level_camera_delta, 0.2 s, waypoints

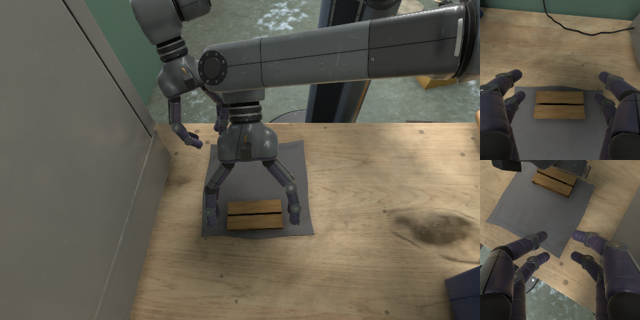R -133 493 393, 21 88 -44, -90 -1 -44, 42, tips 22 -31 176, 22 30 176, -22 30 176, -22 -30 176. L -32 502 194, 0 71 -71, -100 0 0, 136, tips 22 78 176, 22 -77 176, -22 -78 176, -22 77 176. Camera 582, -10 84 53, 99 11 0

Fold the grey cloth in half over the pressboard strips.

R500500500500500500501t500500500i500500500m500500500r500500500 L501500502500501500495t500496500i500503500m500505500r500496500
